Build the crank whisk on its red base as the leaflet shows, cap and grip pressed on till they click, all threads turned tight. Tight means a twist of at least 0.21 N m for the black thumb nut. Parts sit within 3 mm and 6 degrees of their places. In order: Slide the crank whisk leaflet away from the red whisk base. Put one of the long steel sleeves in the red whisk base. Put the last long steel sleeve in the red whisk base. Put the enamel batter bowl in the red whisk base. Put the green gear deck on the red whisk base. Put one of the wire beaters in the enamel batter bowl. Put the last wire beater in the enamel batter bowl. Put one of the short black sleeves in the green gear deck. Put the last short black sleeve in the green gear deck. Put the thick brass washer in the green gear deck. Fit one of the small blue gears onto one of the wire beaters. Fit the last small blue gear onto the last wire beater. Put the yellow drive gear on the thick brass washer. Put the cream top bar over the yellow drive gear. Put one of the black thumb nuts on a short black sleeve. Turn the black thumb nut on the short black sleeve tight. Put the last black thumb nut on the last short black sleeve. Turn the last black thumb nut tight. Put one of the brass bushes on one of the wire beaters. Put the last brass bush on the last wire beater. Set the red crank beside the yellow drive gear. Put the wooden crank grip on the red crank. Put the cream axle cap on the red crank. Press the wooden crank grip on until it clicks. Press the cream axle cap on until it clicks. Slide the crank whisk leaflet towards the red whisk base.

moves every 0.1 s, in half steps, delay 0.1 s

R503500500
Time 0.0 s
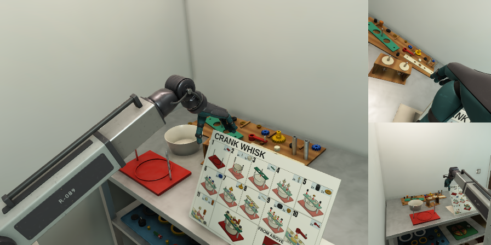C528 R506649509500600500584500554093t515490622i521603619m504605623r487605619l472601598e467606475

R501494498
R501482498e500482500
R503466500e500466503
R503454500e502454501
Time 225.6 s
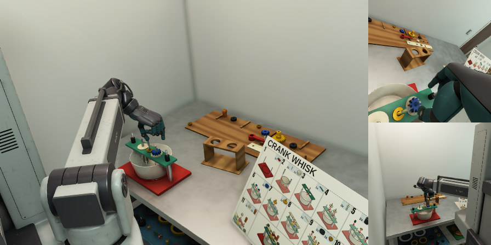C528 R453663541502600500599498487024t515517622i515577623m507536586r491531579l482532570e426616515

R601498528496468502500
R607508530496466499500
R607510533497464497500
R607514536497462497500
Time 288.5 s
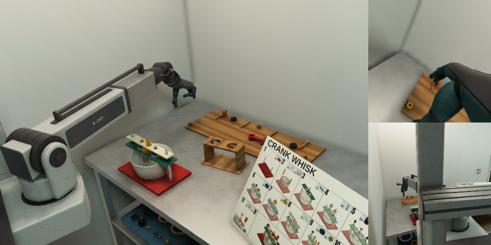C528 R479672631498599511571494570089t515496622i524600620m506600622r492532578l482532570e451624581

R595512510496496499500t500511500i500490502m500489500
R595522510496496499500t500511500i500492501m500489500
R593530509496494499500t500509500i500491501m500488500
R589536511495494496500i500491500m500489500
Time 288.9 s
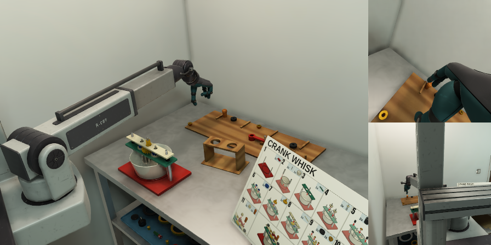C528 R499675633498600507568496573064t515509622i523588623m506586623r492532578l482532570e470626586

R586542511495494496500t499505500i500489500m500495500
R583548509496494499500t499505500m500497500
R579552508496496499500t500505500i500498500
R570548506497496497500t500499500i500499500
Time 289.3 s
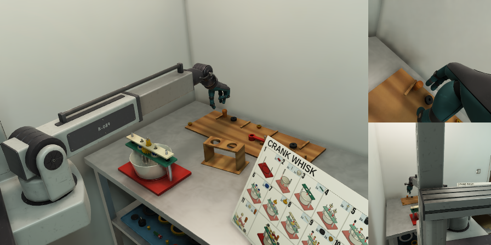C528 R517684636499600503564499577046t515516622i523577623m506577623r492532578l482532570e488633591

R557542505497496497500t500500499
R542530503t500497500
R527516501498498499500t500503499i500497499m500497499r500499499l501500499
R511508499t500501500i500499500m500499500r499500500l500500501
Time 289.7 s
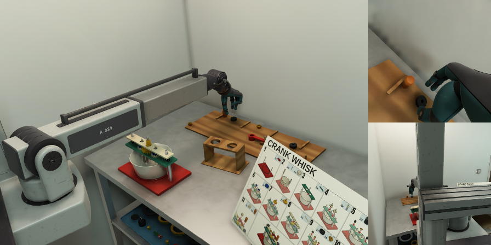C528 R530693637500600500562500578044t515517622i523576623m506576623r492532578l482532570e499640594

R504502498t500502500i500499500
Rt501506499i500498500m500498499r500499498l501500499
Rt500501500i500501500m501500500r500500499l501500500
Rm500501500
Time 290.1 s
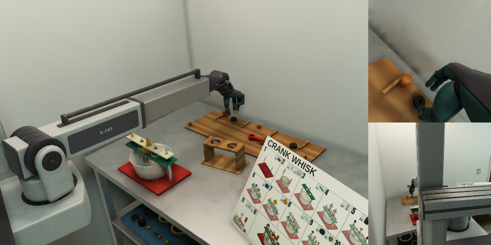C528 R532694637500600500562500579040t515519622i523574623m506575623r491531578l481532570e501641594

hold
R501506498500502500500
R502518494500506500500
R502530494500508500500
R502536494500506500500
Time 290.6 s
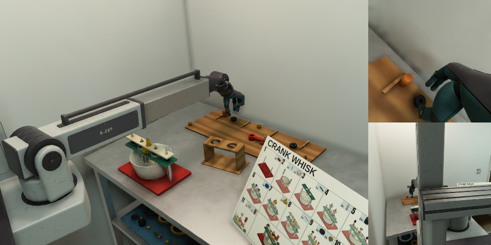C528 R532696637500600500563500577041t515520622i523576623m506575623r491531578l482532570e500643594

R503532497500504500500
R503524497
R501512498
R501504498
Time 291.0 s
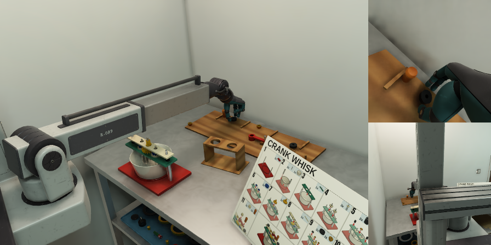C528 R532703636500600500566500575041t515520622i523576623m506575623r491531578l482532570e500649594

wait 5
R501498498
hold
R501498498
hold
hold
Rt500503500i500497500m500497500
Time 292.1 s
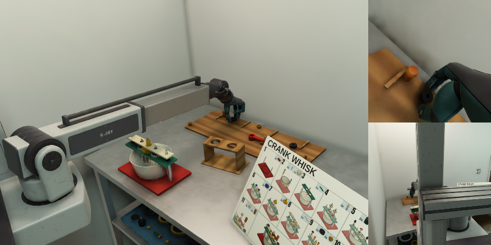C528 R532704636500600500566500575041t515520622i523576623m506575623r491531578l482532570e500649594

Rt500504500i500496500m500496500
Ri500496500m500496500
Rt500504500i500496500m500496500
Ri500496500m500496500
Rt500503500i500496500m500496500
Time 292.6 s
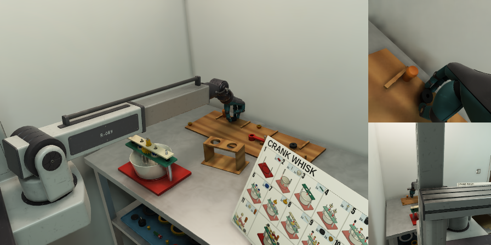C528 R532704636500600500566500575033t515524622i523571623m506571623r491531578l482532570e500649594

Rt500503500i500496500m500496500
Rt500503500i500496500m500496500
Rt500504500i500496500m500496500
Rt500499500i500496500m500501500
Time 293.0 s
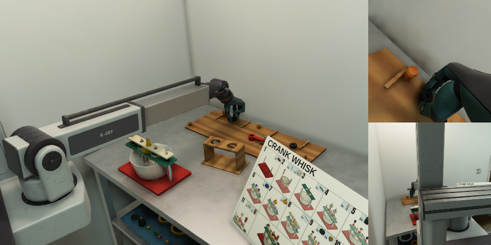C528 R532704636500600500566500575025t515526622i523566623m506567623r491531578l482532570e500649594

Rt500501500i500499500m500499500
Rt500506499i500498500m500497499
Rt501512497i499496499m500494498r500499496l501499497
Rt501511497i499496499m500495498l502499496
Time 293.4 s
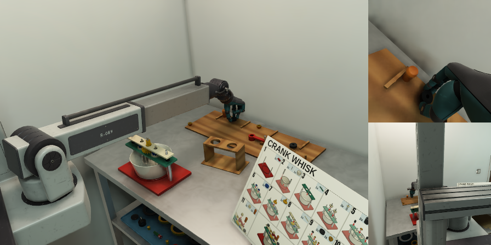C528 R532703636500600500566500575024t515526622i524565623m506566623r491531578l482532570e500649594

Rt501511497i499495499m500494498r500499496
Rr500499496l502500496
Rm500493498r500499496l501499496
Ri500494499r500499496
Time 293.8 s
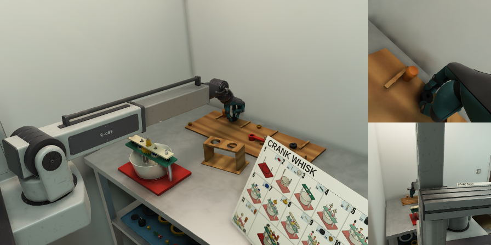C528 R532704636500600500566500575022t515528622i523564623m506566623r491530574l483531565e500649594

Rt501511497r500499496l501499496
R499490494t501512497r500499496
R496476489i499495499r500499496l501500497
R486464473r500499496
